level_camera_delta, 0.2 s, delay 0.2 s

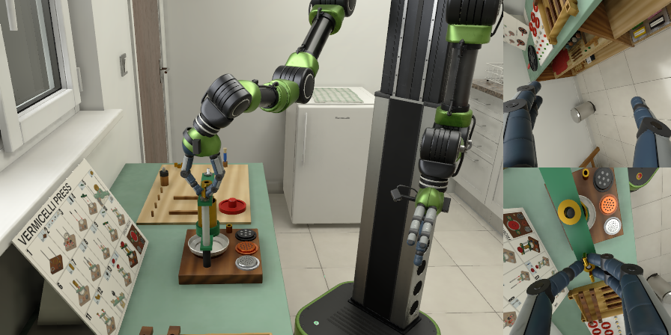R -108 439 959, 3 100 -4, 98 -3 -18, 7, tips 0 -13 145, 12 9 146, -12 13 146. L 365 516 820, -34 70 -63, 33 71 62, 126, tips 0 75 145, 12 -74 147, -12 -74 147. Base. Camera 683, 0 37 93, 100 -1 0

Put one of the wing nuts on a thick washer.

R499499499500501500501t500499500i500501500m500501500 L500500500m500499500 B500500500
